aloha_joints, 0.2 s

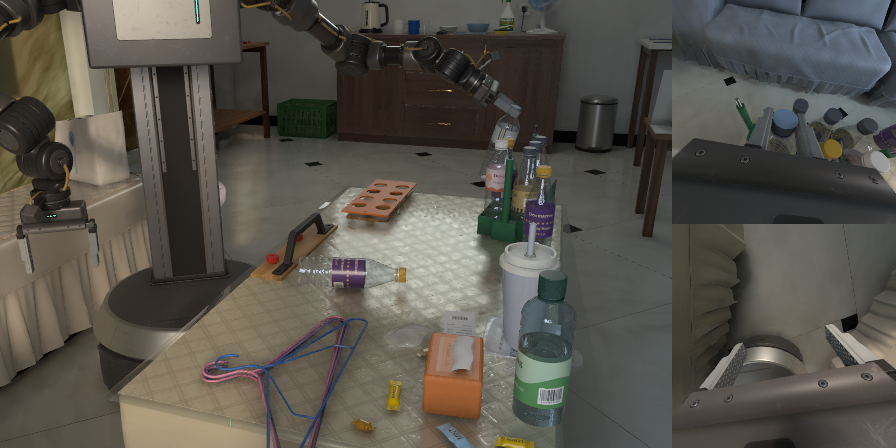R joints 60 31 -88 88 -74 -25 143, 474 -231 101, 0 0 -100, 0 -100 0, 110. L joints -48 40 66 90 -29 -33 64, 167 898 293, 39 74 -55, 85 -52 -11, 30. Torso joints 595. Base. Camera 1704 27 584, -92 22 -34, 24 97 -1
[-0.831, 0.696, 1.159, 1.567, -0.508, -0.569, 1.122, 0.28, 1.039, 0.542, -1.531, 1.533, -1.297, -0.439, 2.491, 1.00, 0.595, 0.000, 0.000, 0.000]

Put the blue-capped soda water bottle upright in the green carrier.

[-0.757, 0.712, 1.130, 1.372, -0.319, -0.380, 1.007, 0.25, 1.040, 0.541, -1.532, 1.532, -1.298, -0.438, 2.492, 1.00, 0.594, 0.000, 0.000, 0.000]
